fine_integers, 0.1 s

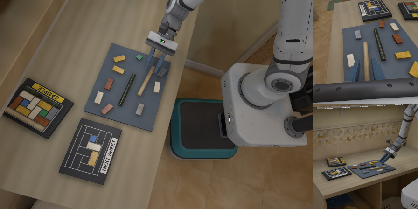R 499 -57 68, 32 71 -63, 91 -41 0, 27. Camera 592 313 733, -16 -32 -94, -99 1 16
49929,-5715,6843,-20795,-13512,-9901,2698

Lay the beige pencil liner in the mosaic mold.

49254,-6863,5520,-20840,-13474,-9972,2698
